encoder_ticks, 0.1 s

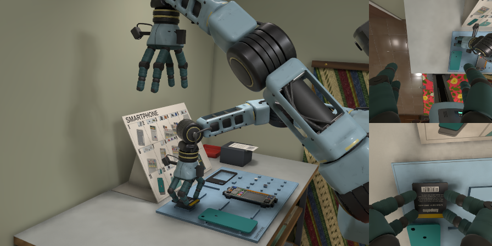R joints 98 12 -112 65 -75 76 -38, 561 -64 31, 0 0 -100, -4 -100 0, 40, tips 19 -29 114, 19 28 114, -19 28 114, -19 -28 114. L joints 138 7 -126 35 -41 115 -66, 522 153 410, 0 0 -100, 0 -100 0, 112, tips 19 66 131, 19 -66 131, -19 -66 131, -19 66 131. Torso joints 601. Base. Camera 80 869 497, 46 -86 -21, -88 -48 5
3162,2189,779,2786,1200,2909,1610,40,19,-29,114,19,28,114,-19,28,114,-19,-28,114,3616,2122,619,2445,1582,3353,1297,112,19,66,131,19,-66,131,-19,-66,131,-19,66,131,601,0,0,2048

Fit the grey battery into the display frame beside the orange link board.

3192,2229,772,2858,1206,2908,1778,25,19,-24,113,19,21,111,-19,21,112,-19,-21,112,3616,2122,619,2445,1582,3353,1297,112,19,66,131,19,-66,131,-19,-66,131,-19,66,131,601,0,0,2048
